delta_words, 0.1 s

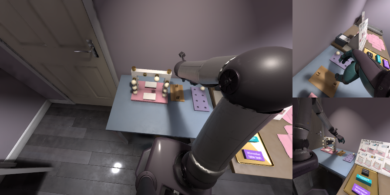R 281 542 475, -1 94 34, 100 -3 9, 44, tips 15 18 124, 23 77 126, 6 76 126, -10 40 66, -21 39 60. Base. Camera 745, 0 85 53, 100 0 0

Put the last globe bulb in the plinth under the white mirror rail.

R right 67 down 27 away 32 tipnear 11 ccw 4 tipright 2 open 1t500500500i500500500m500500500r500500500l500500499 B500500500
